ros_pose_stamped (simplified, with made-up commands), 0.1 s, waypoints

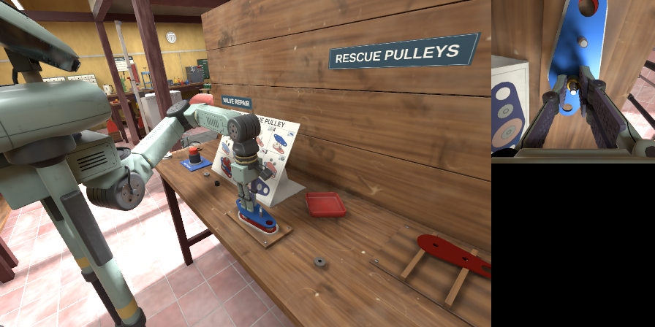R 480 -281 59, 0 1 -100, -99 12 0, 16. Base. Camera 29 -637 467, 71 57 -42, 59 -80 -8
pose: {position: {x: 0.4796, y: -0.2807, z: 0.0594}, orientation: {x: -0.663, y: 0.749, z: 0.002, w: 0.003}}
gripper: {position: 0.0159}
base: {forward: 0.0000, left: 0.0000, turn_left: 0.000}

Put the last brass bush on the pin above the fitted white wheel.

pose: {position: {x: 0.4800, y: -0.2807, z: 0.0571}, orientation: {x: -0.662, y: 0.750, z: -0.003, w: 0.003}}
gripper: {position: 0.0120}
base: {forward: -0.0003, left: -0.0001, turn_left: 0.000}
